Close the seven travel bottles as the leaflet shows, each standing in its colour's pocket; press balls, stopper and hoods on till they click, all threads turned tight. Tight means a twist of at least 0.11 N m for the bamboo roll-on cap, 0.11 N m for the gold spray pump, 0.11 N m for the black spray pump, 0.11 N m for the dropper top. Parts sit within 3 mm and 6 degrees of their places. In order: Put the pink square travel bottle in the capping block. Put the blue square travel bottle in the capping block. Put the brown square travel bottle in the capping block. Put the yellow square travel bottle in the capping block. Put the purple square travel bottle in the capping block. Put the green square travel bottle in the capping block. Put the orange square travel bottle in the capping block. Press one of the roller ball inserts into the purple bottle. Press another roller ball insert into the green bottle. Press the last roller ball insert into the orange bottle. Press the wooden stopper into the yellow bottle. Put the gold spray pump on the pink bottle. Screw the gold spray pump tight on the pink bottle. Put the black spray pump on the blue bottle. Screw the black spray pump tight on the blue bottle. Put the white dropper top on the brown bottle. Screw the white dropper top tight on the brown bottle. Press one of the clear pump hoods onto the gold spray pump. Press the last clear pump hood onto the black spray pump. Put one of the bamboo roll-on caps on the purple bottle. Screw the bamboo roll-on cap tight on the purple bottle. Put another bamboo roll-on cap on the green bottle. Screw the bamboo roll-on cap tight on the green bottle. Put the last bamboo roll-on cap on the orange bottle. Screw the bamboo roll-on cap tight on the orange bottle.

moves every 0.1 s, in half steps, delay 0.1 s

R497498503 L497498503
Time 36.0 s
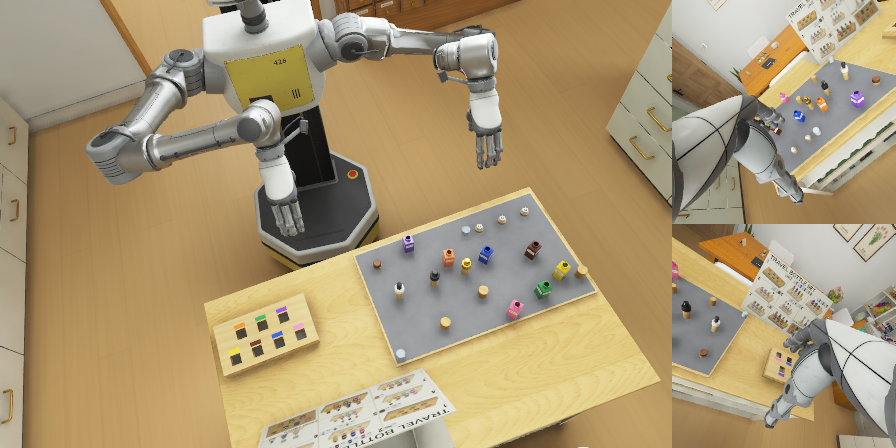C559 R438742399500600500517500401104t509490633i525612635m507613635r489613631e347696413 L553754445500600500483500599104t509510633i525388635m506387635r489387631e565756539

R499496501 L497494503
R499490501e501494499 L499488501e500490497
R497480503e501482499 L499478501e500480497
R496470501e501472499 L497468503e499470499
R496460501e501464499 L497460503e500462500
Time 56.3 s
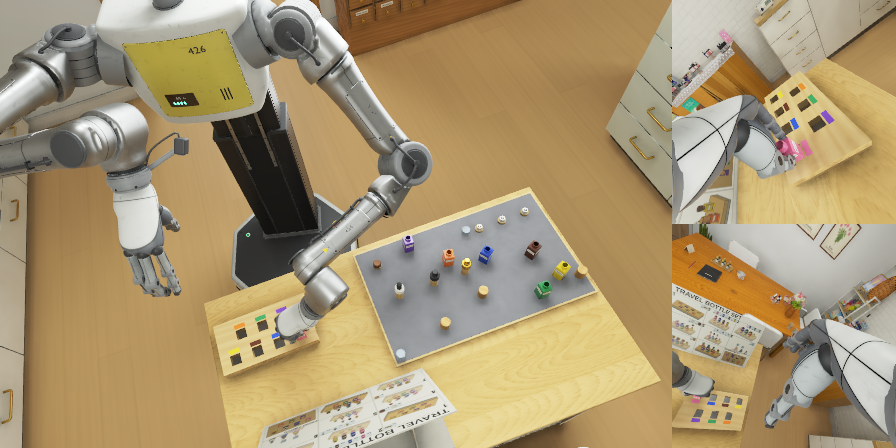C559 R402678338500600500506500400104t509490633i525612635m507613635r489613631e313631362 L432797342500600500594500534011t515469634i516432635m507452568r489453560e505731418

L499510501t499486496
L500508500t499486496
L499504501t499486496
Lt499486496
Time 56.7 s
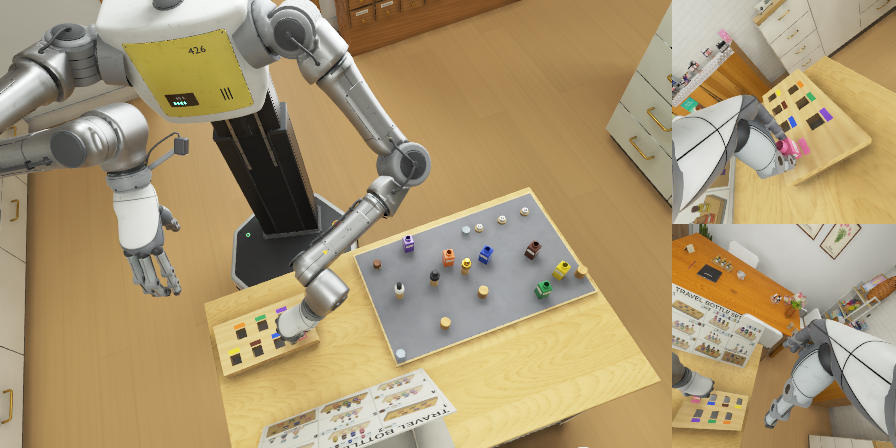C559 R402678338500600500506500400104t509490633i525612635m507613635r489613631e313631362 L432799342500600500594500534011t515469634i516432635m507452568r489453560e505732419

Lt499486496
Lt499486496
Lt499486496
Lt499486496
L500500503t499486496
Lt499486496
Lt499486496
Lt498486496
Lt498486496
Lt498486496
Lt499493498i501507498
Lt500501500i500501500
L500498503i500499500
L499496501
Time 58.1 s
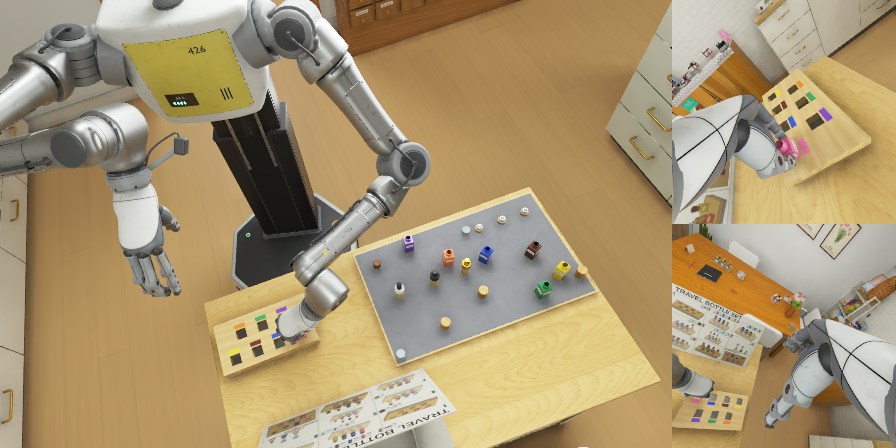C559 R402678338500600500506500400104t509490633i525612635m507613635r489613631e313631362 L432800342500600500594500534012t515469634i516430636m507452568r489453560e505732419

L499492501t500501500
L499486501i500500499
L499476501t499505500i500495500m500500501
L499462501t499506500i500492500m500500502r500502505
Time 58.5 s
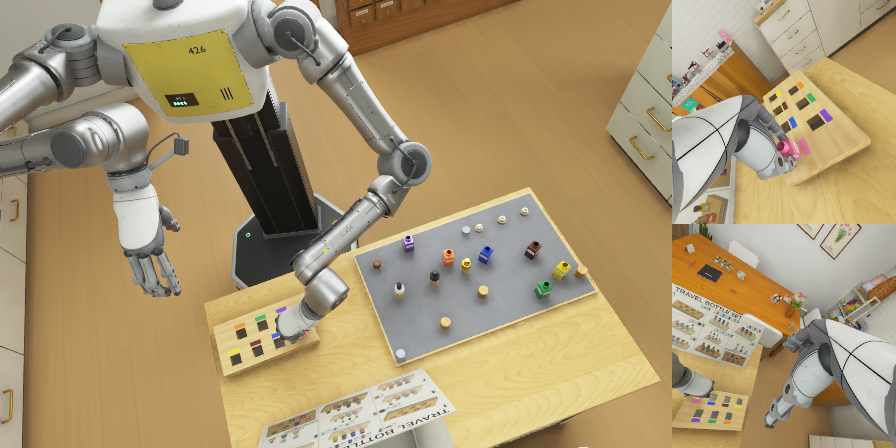C559 R402678338500600500506500400104t509490633i525612635m507613635r489613631e313631362 L432798342500600500594500534014t515471634i516429635m507452568r489453560e505732419

L508450506i500494500m500502508
L528442512500496500500t500501500i500498500m500502508r500501506
L553450524500494500500m500501508r500501506
L580466535500490500500m500499505e555476550
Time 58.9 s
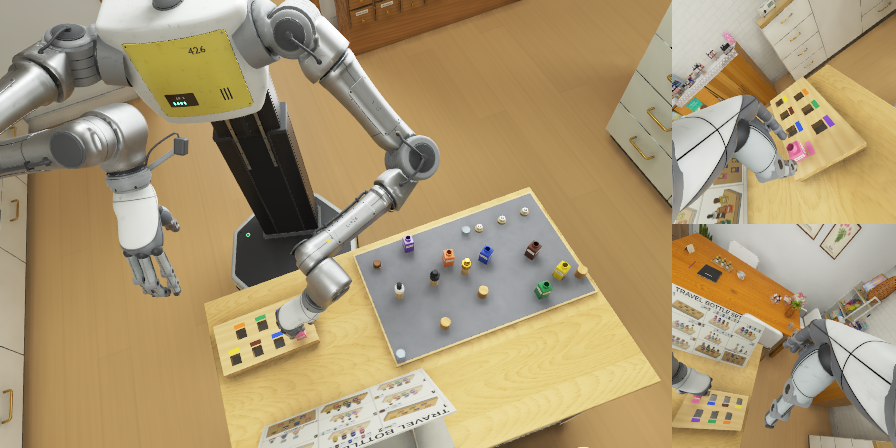C559 R402678338500600500506500400104t509490633i525612635m507613635r489613631e313631362 L436788343501600500594500535022t514476634i516422635m507454576r489455567e510728420

L596482541501488501500m500500502r500501503
L603492543501486501500m500499501
L605496544500486500500
L603498543500486500500r500500501
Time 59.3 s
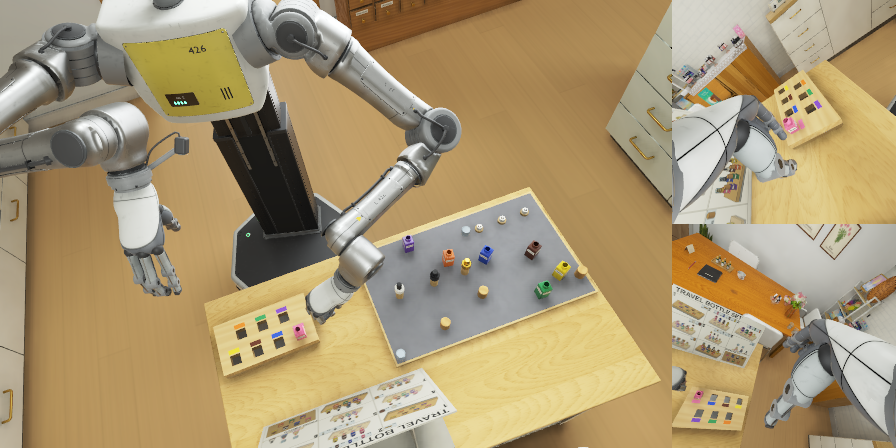C559 R402678338500600500506500400104t509490633i525612635m507613635r489613631e313631362 L456784351500600500590500543021t514475634i516422636m507453579r489456571e522722432

L603498543501488499500m500500501
L603498543501488499500
L603496543500488500500
L603496543500486500500
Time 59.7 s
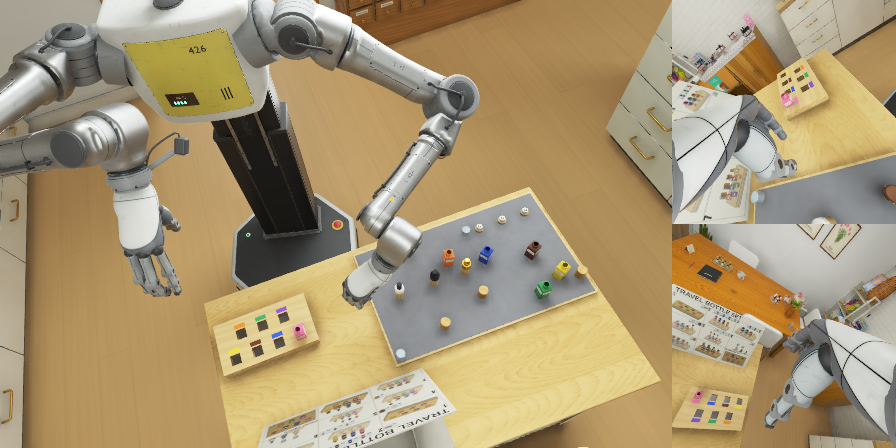C559 R402678338500600500506500400104t509490633i525612635m507613635r489613631e313631362 L478784360500600500586500551021t514475634i516422636m507453580r489456571e533713446

L603496543501486499500
L603498543501486499500
L603498543500486500500
L602498544500488500500
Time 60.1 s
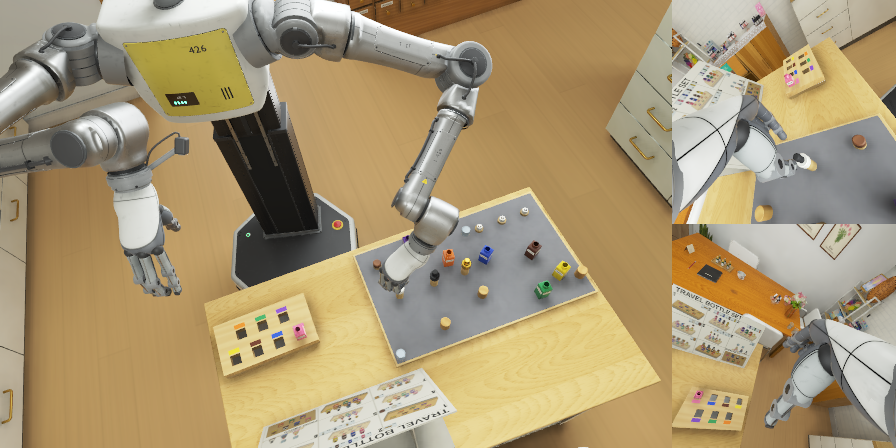C559 R402678338500600500506500400104t509490633i525612635m507613635r489613631e313631362 L500784368500600500580500560021t514475634i516422636m507453580r489456571e541701458

L602496544501488499500
L601496543501486499500
L603496543501486499500
L605496544500486500500
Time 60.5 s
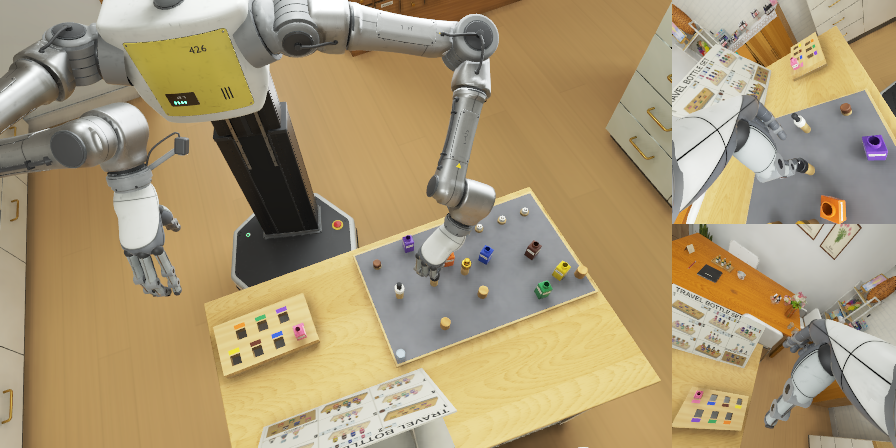C559 R402678338500600500506500400104t509490633i525612635m507613635r489613631e313631362 L521783377500600500574500567021t514475634i516422636m507453580r489456571e544691467

L602498544500488500500
L602500544501488499500
L595502540501488499500
L585506535501488499500
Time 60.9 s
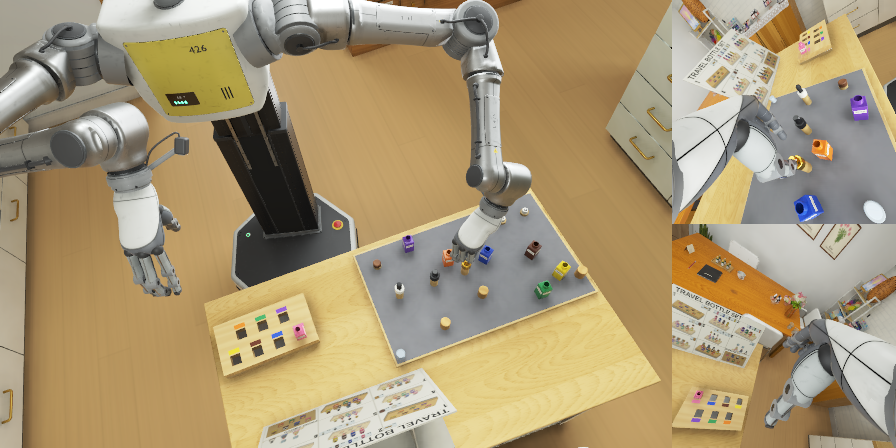C559 R402678338500600500506500400104t509490633i525612635m507613635r489613631e313631362 L543783385500600500568500574021t514475634i516422636m507453580r489456571e545688474

L567514530501490499500
L550520524
L531520515501496499500
L515516508
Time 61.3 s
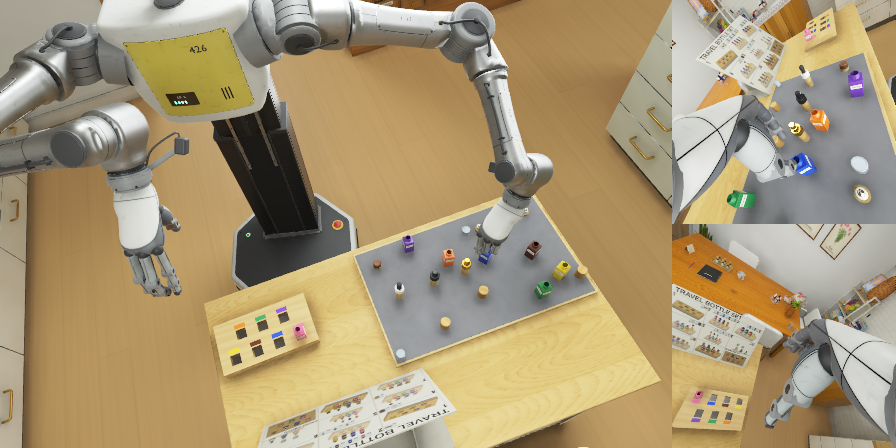C559 R402678338500600500506500400104t509490633i525612635m507613635r489613631e313631362 L557787391499600500563500577021t514475634i516422636m507453580r489456571e544691476

L504510504
L500504503499500499500
hold
hold
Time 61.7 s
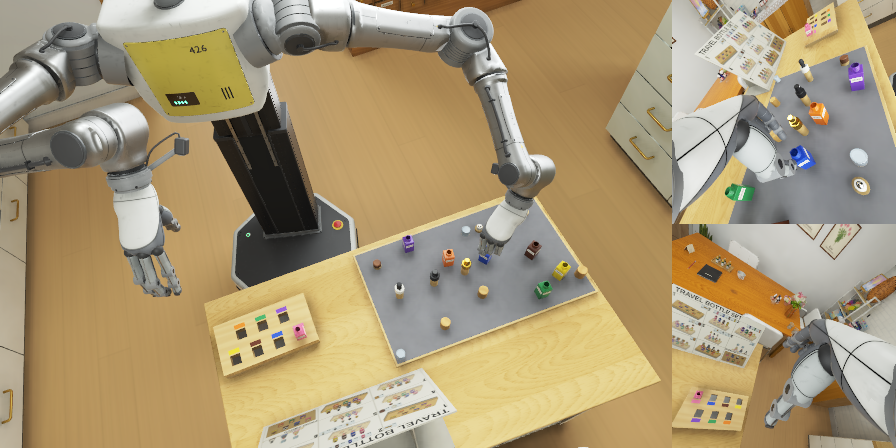C559 R402678338500600500506500400104t509490633i525612635m507613635r489613631e313631362 L558789391500600500563500578021t514475634i516422636m507453580r489456571e543694476

hold
hold
L496506501
L496516501
L497526503
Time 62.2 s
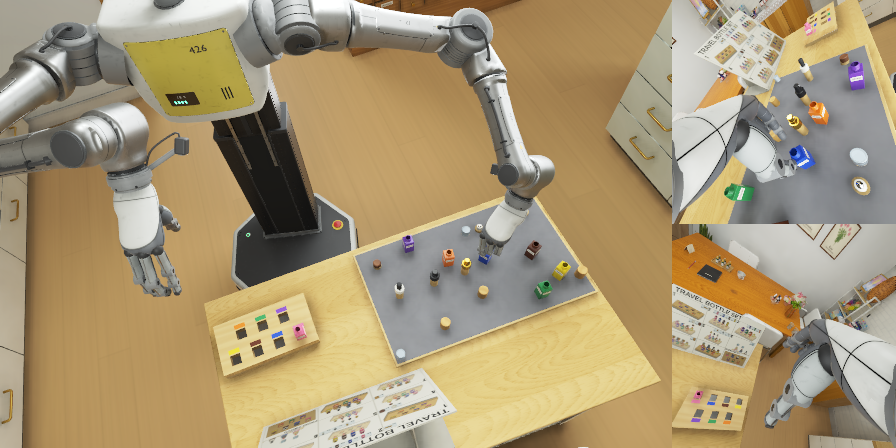C559 R402678338500600500506500400104t509490633i525612635m507613635r489613631e313631362 L558790391500600500563500578021t514475634i516422636m507453580r489456571e543694476

L497532503
L497532503
L497528503
L499516501
